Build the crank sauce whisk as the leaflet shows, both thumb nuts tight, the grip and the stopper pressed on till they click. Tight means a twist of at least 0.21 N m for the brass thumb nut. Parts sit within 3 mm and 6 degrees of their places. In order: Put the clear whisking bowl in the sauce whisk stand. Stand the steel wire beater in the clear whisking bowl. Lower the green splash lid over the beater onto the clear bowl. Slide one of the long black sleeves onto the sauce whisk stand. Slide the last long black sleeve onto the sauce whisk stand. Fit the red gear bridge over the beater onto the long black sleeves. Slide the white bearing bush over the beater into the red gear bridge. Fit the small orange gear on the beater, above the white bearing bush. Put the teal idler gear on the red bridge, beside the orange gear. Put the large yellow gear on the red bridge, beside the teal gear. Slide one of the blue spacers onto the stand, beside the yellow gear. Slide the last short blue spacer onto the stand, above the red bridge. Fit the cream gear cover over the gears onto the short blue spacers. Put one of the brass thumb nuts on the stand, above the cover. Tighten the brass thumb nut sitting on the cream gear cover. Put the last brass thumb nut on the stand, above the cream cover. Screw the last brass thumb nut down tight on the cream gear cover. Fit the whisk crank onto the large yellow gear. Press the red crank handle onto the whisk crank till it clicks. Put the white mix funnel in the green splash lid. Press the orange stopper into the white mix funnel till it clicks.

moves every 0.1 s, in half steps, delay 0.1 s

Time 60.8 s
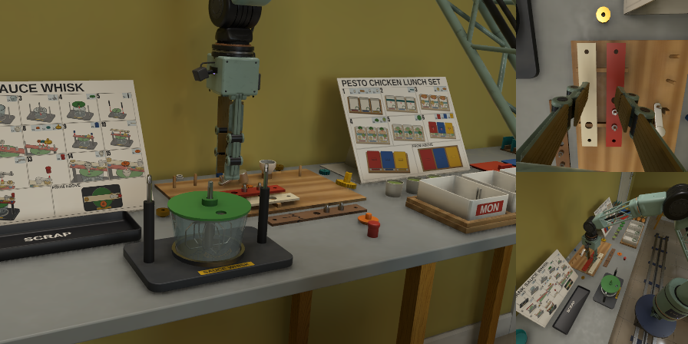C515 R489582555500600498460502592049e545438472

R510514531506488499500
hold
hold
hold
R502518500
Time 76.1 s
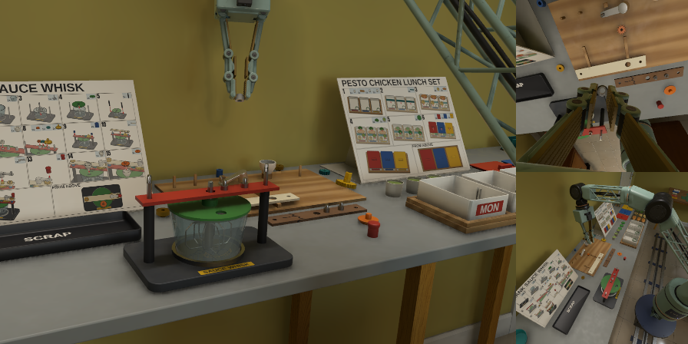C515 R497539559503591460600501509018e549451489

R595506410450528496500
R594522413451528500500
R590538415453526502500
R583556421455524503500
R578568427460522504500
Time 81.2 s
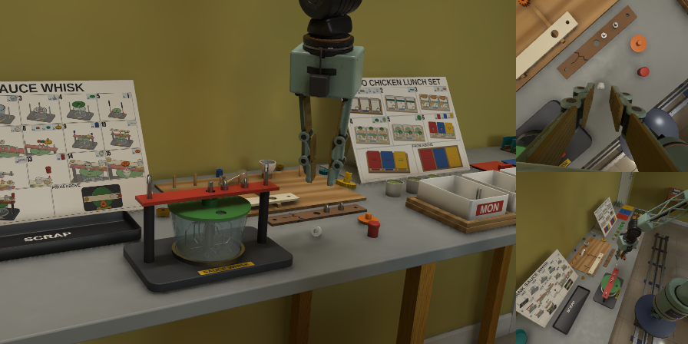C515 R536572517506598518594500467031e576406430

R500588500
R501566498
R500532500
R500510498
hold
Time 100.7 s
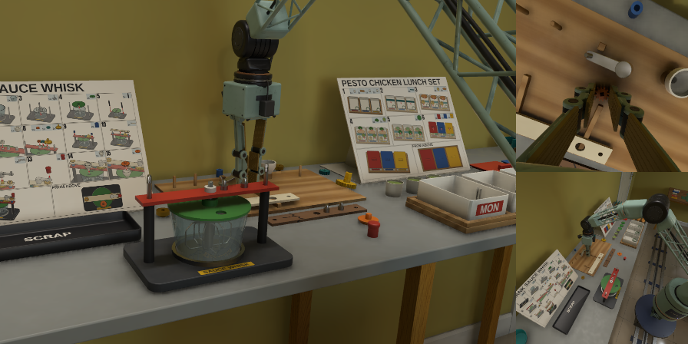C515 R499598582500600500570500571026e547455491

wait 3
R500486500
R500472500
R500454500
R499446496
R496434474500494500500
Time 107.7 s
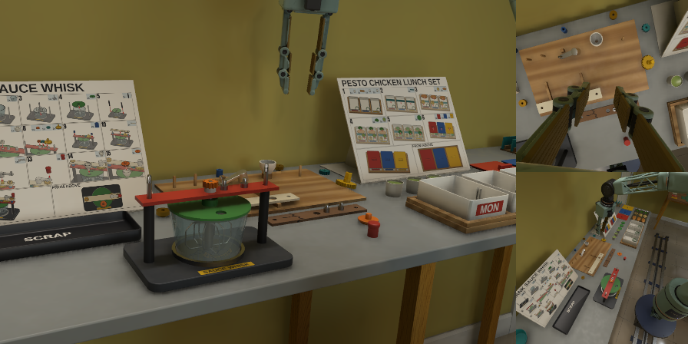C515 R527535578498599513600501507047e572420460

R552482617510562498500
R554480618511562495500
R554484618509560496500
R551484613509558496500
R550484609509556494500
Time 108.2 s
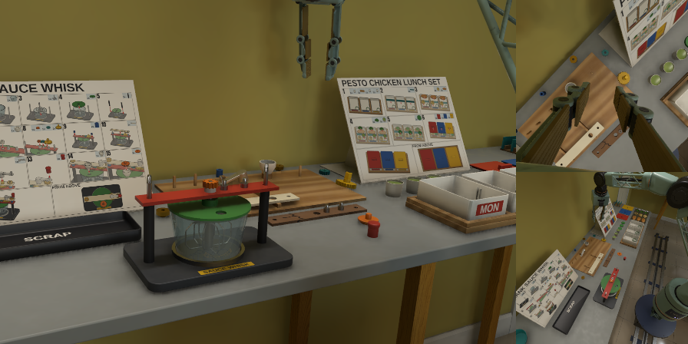C515 R541529608508598516589500454047e571435480

R541488597509550494500
R537494583507542494500
R535498574507538494500
R525520560505530495500
R517548543503522495500
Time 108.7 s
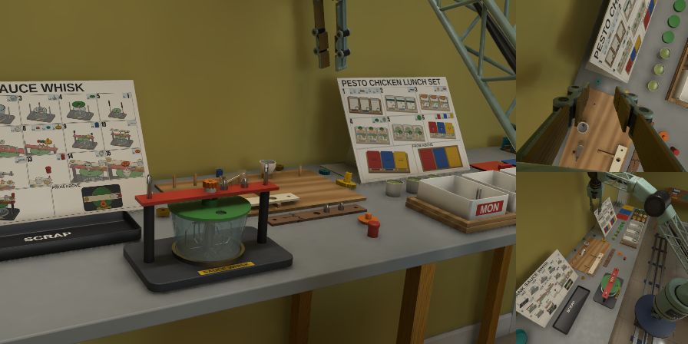C515 R551526630516598514564500423047e569459504

R510572524503512495500
R504584509
R500586500
R498586500
R498586499
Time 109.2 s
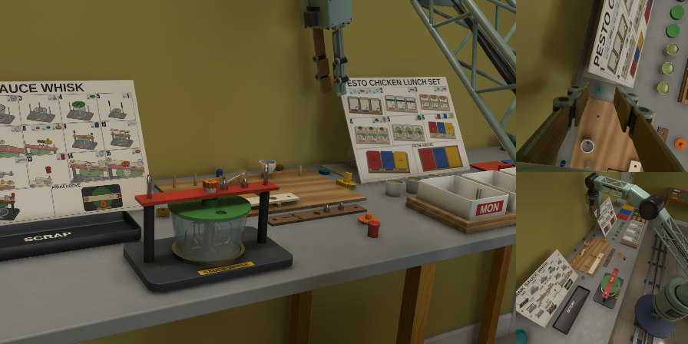C515 R553545634520597513557499418047e568467510

R498586500
R500584500
R498586500
R500586498
R498586499
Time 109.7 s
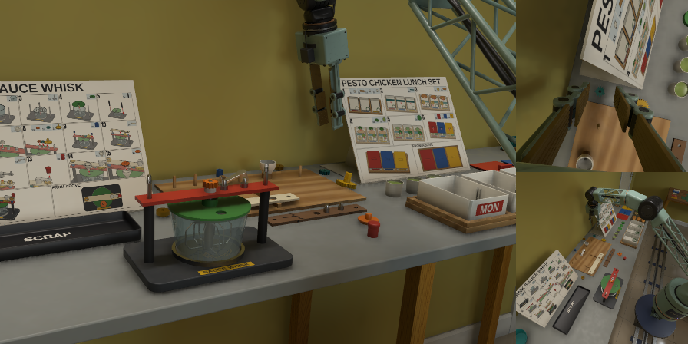C515 R552568634520597513557499418047e568468510

R500586500
R498586500
R500572500
R500552500
R500528500
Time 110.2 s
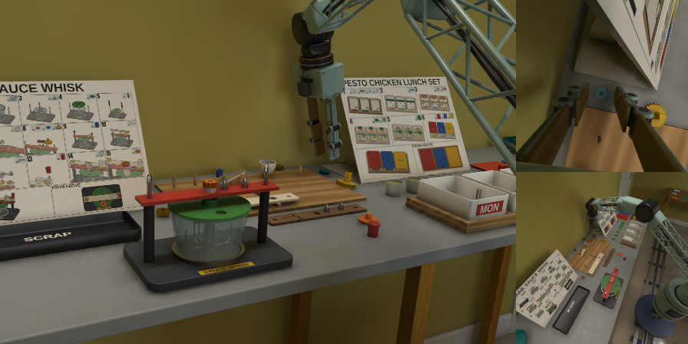C515 R552589634520597513558499418047e567474514

R500512500
hold
hold
R502522500
R502542500
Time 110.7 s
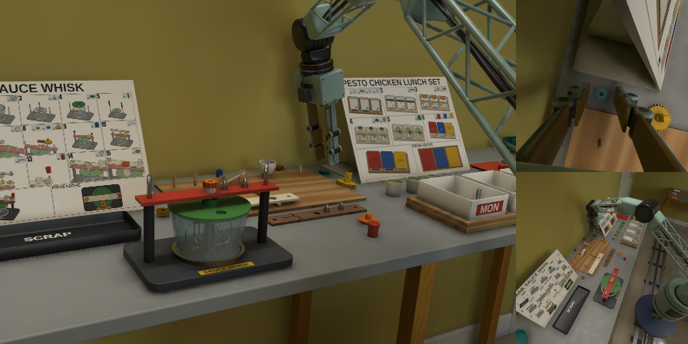C515 R552591634520597514558500418047e567474514

R502544500
R500524500
R500506500
hold
R500500500
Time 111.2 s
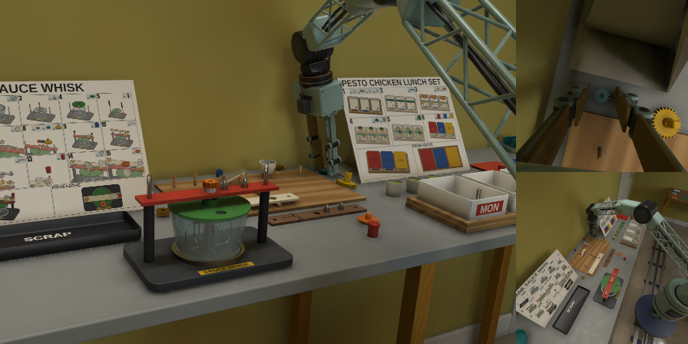C515 R552599634520597514558500418047e567477516

hold
R500502500500500500460
R500500500500500500460
R500500500500500500460
R500500500500500500460
R500500500500500500470
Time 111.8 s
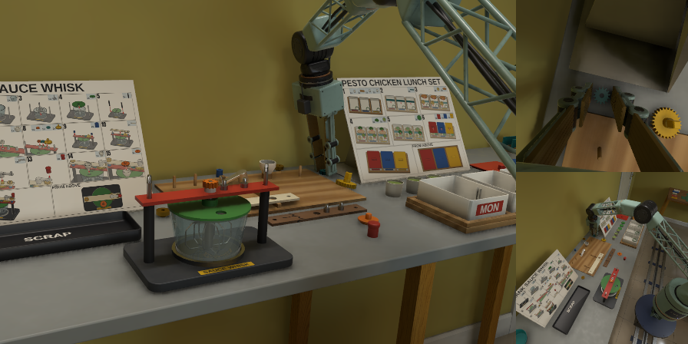C515 R552599634520597514558500418030e567477516

hold
hold
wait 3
R500476500
R500452500
R500426500
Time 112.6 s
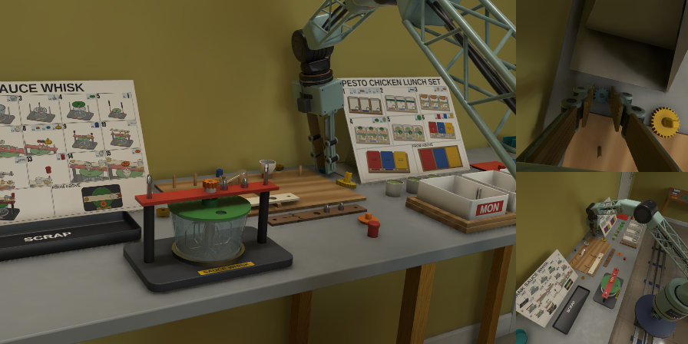C515 R552594634520597514558500418030e567475514

R500422502
R502418500
R502414500
R500412500
R500416500
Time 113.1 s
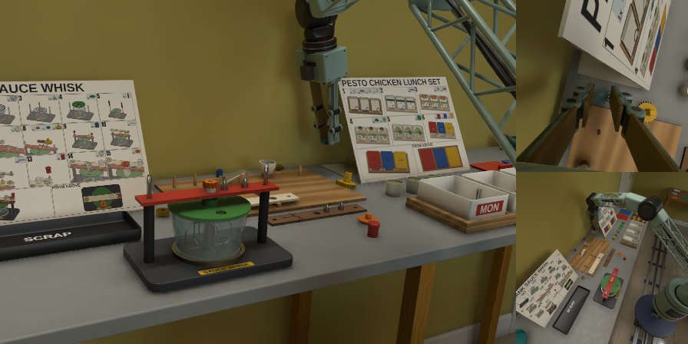C515 R553575634519597515558501418030e568469511

R500416500
R500414500
R500416500
R500418502
R500416502
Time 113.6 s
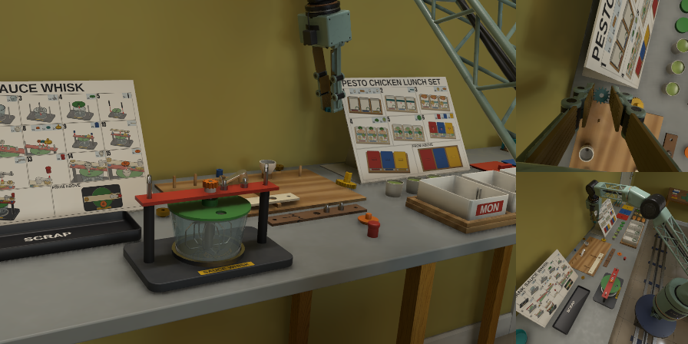C515 R553552634519597514558501418030e569465508

R502416500
R502416500
R499420496
R491434480
R481454457
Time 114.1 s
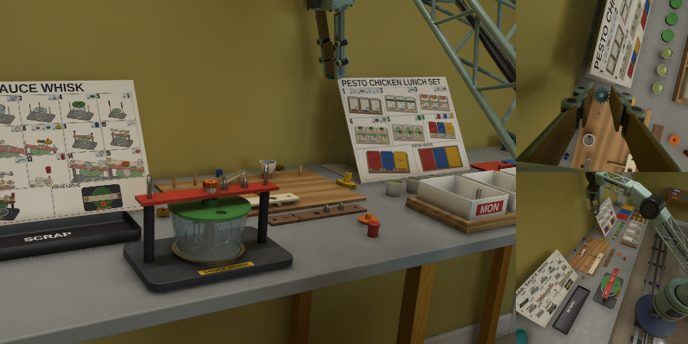C515 R553530633519597515558501418030e569466509

R471480433500498498500
R463500417
R460514405500496500500
R454516392
R449518381
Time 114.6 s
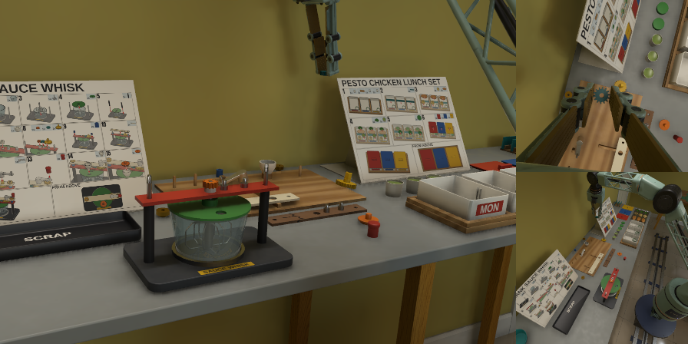C515 R544529614521597516560500420030e567447492

R446518377497498503500
R446520377495496503500
R446520377
R447520379494498501500
R449522379494498501500
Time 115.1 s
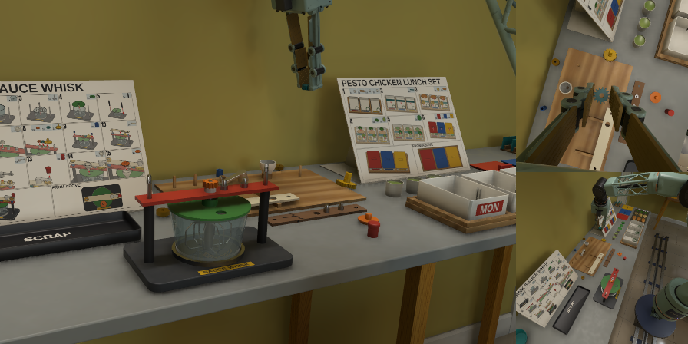C515 R531534582519597517561502421030e565426466

R447522379494498501500
R447522379494498501500
R447520379494498501500
R447522379494498501500
R447522379494498501500
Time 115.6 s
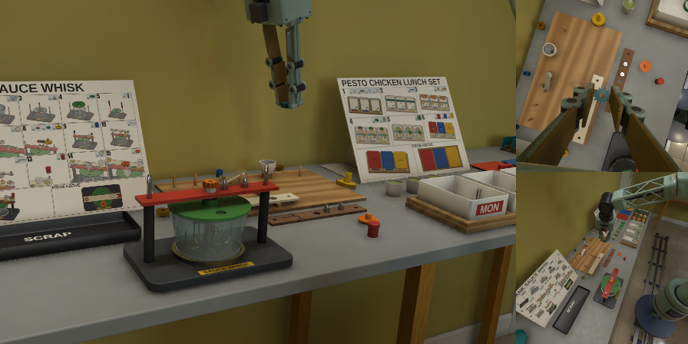C515 R518540550519597518564502423030e563416446

R447522379494498501500
R447520379494498501500
R445522378494496501500
R445522378
R445522380494498501500
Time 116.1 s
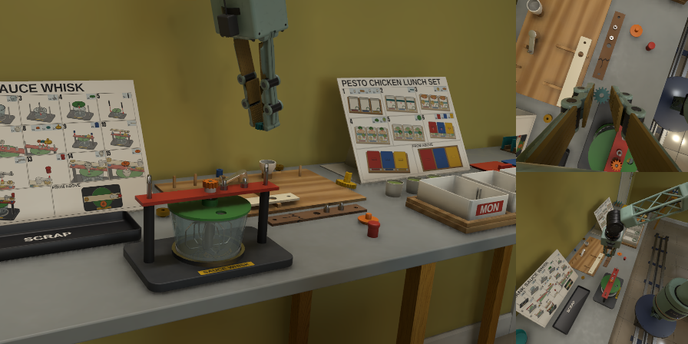C515 R504546518519597518566501425030e561410429

R446522382495498503500
R446526384495498503500
R454528398494498501500
R468532430
R480532462
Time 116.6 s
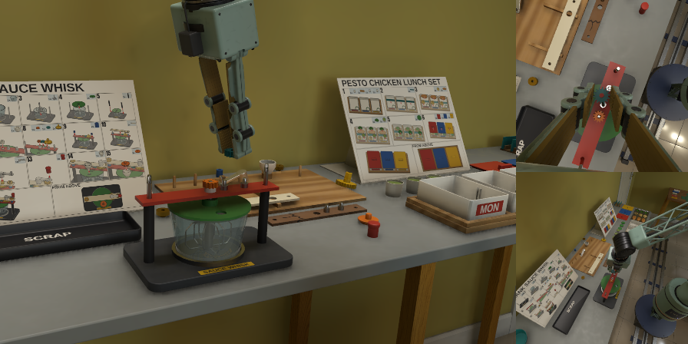C515 R492553489518596519568502426030e557407416

hold
R496504499
hold
hold
hold
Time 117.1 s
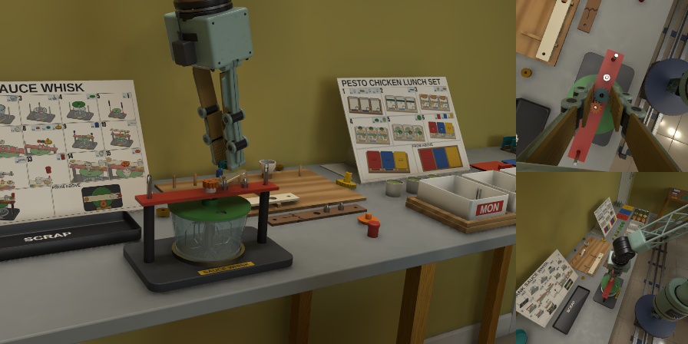C515 R490556486518597516567500426030e555408416

hold
R498500500
hold
hold
R498518499
R496534499499500502500
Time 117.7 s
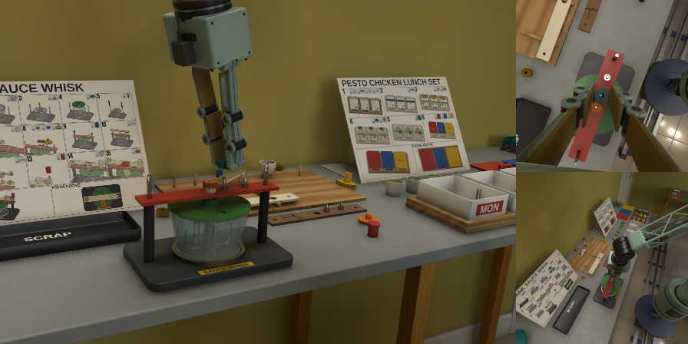C515 R490556486518597516567500426030e555408416

R496538499
R500524498
R500516500
R500514500
hold
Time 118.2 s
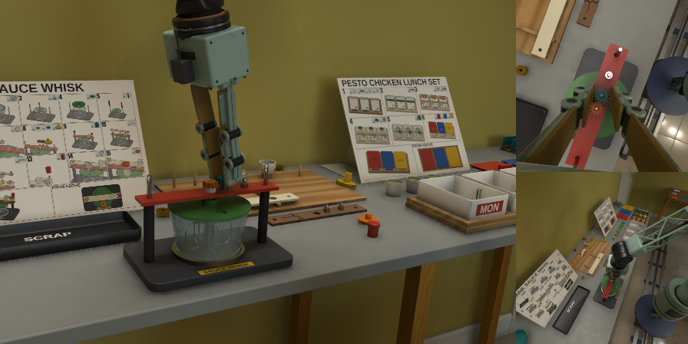C515 R490564486517597516567500426030e552409418

R500502500
hold
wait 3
R502502500
hold
hold
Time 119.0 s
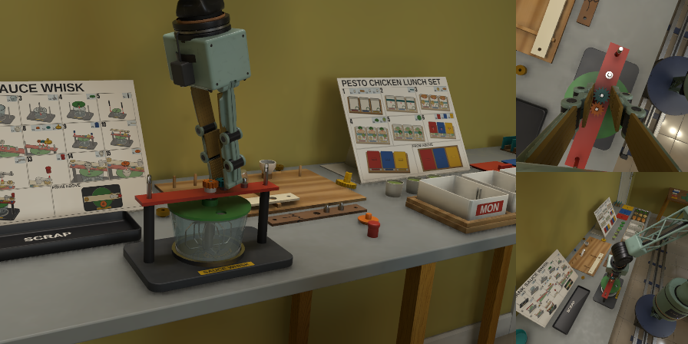C515 R490564486517597516567500426030e552410419

hold
R500502500500500500510
R500502500500500500508
hold
hold
hold
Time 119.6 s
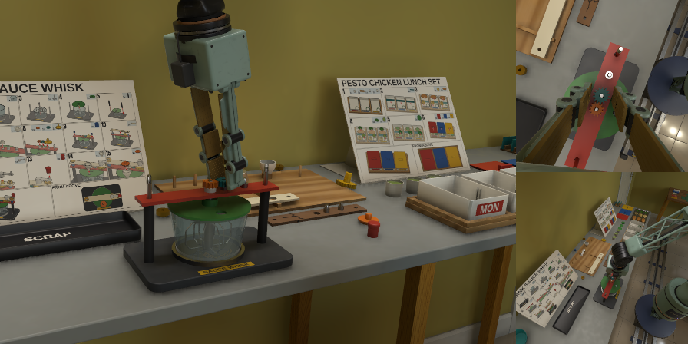C515 R490564486517597516567500426039e552410419

hold
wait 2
R500484500
R502466501
R507444511
R517436527498502500500
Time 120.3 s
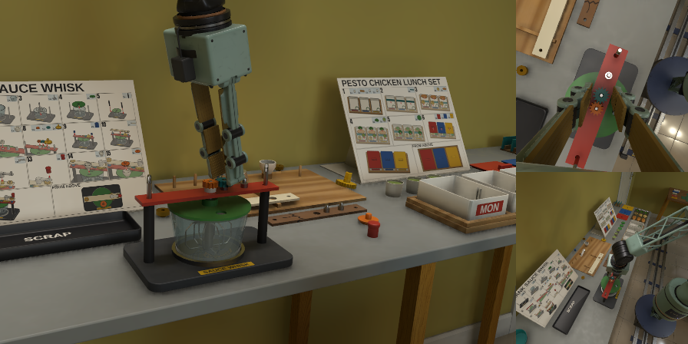C515 R490561486517597516568501426038e553409417

R534450553495504503500
R551474580493504506500
R563494602493506506500
R569502609494508508500
R571508610494508508500
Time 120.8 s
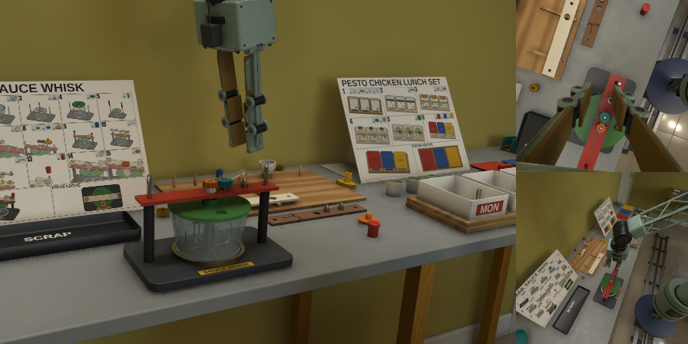C515 R499551501513599511565500424038e562407422

R571514610496506507500
R569520609496506507500
R569522609498506507500
R571524610498508507500
R571524610498508507500
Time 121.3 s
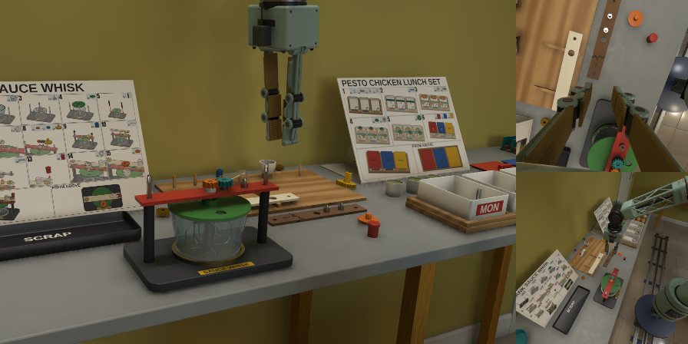C515 R517554530505600503561499421038e568412440

R571524610498506507500
R569522611498506509500
R569522611498508509500
R571524610498508509500
R569526609500506508500
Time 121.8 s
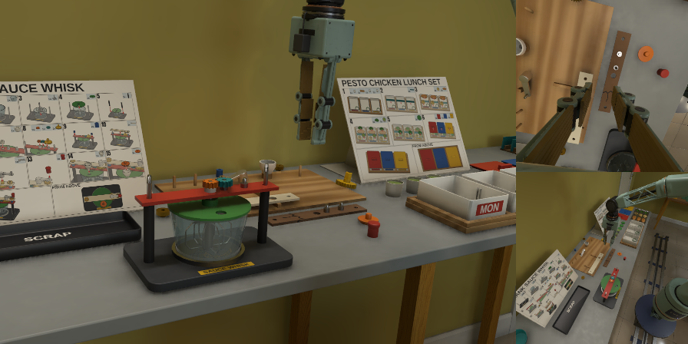C515 R535560558497600497556499417038e574421462

R569524609500506508500
R569524609498508509500
R569526611498508509500
R569526611498506509500
R566528605498506509500
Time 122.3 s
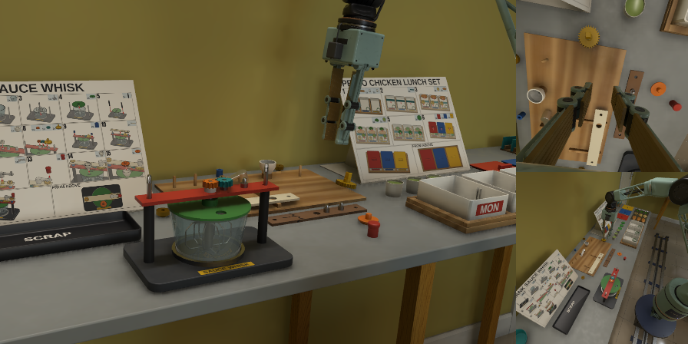C515 R553565586489599492551499414038e584436486

R554544585500506506500
R538562561501506506500
R516572531
R505570511
R498544499
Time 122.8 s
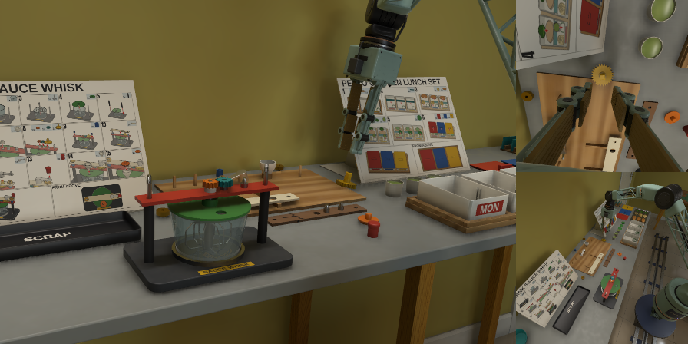C515 R565578605482598489547499412038e592454504

R500516498
R500500500
hold
R500504500500500500496
R500518500500502500500
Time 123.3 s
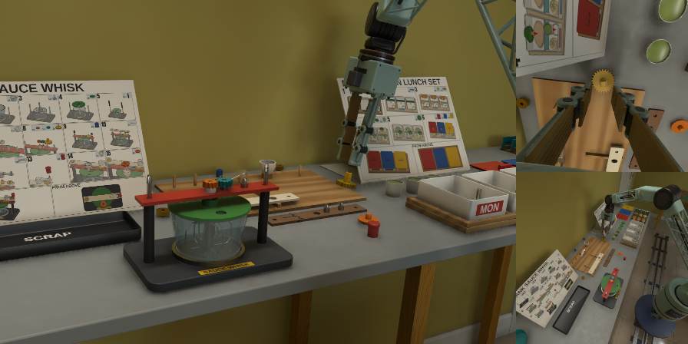C515 R565583605483598491547500412038e592454505

R502538501
R502554500500502498500
R502554500
R500542500502502500500
R500526502
